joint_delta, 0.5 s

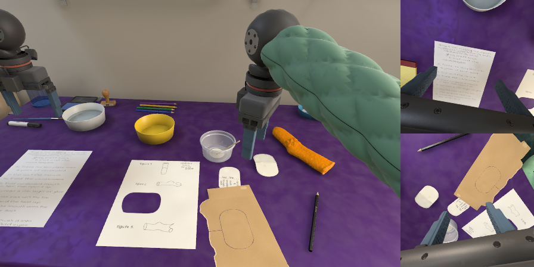R joints 104 79 -90 106 96 -103 -35, 661 -582 188, 0 0 -100, -89 46 0, 69. L joints 95 26 -83 94 95 -99 69, 790 -3 169, 0 0 -100, 0 -100 0, 110. Torso joints 447. Camera 267 -491 479, 82 5 -57, 7 -100 1

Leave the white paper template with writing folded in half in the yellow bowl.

R470448504463491526299491 L500500500501500500501500
